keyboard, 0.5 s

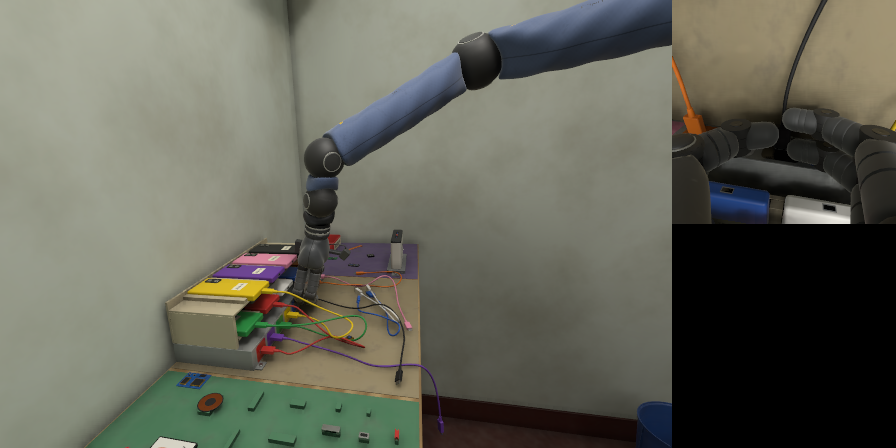R -89 377 784, -18 97 16, -22 12 -97, 5, tips 0 -16 160, 15 8 162, -15 14 161. Base. Camera 1200, -1 23 97, 100 5 0

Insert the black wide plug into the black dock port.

> a1 x5
